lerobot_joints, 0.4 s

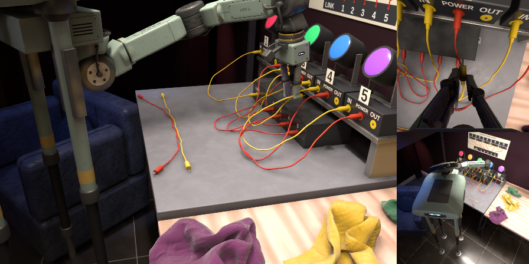R joints 6 108 80 85 -97 -98 -72, 611 -438 172, 16 -7 -98, -35 -93 0, 12. Torso joints 619. Base. Camera -224 -979 516, 60 67 -44, 75 -66 0
{"j1.pos": 5.9, "j2.pos": 107.7, "j3.pos": 79.7, "j4.pos": 84.7, "j5.pos": -97.5, "j6.pos": -98.1, "j7.pos": -71.5, "grip.pos": 10, "t1.pos": 619.2, "forward.pos": 0.0, "left.pos": 0.0, "turn_left.pos": 0.0}

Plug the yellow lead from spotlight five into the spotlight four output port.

{"j1.pos": 14.3, "j2.pos": 105.5, "j3.pos": 82.3, "j4.pos": 68.5, "j5.pos": -93.4, "j6.pos": -95.8, "j7.pos": -54.7, "grip.pos": 0, "t1.pos": 617.9, "forward.pos": 0.0, "left.pos": 0.0, "turn_left.pos": 0.0}
